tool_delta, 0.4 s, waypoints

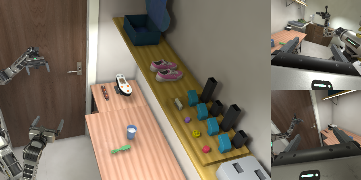R -289 1015 844, 10 7 99, 99 -2 -10, 110. L -480 1093 1308, 44 7 -90, -90 -2 -44, 110. Base. Camera 2315, 9 66 74, 99 -14 0

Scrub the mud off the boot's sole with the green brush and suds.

R500499500500500500500 L501501500500500500500 B530498433
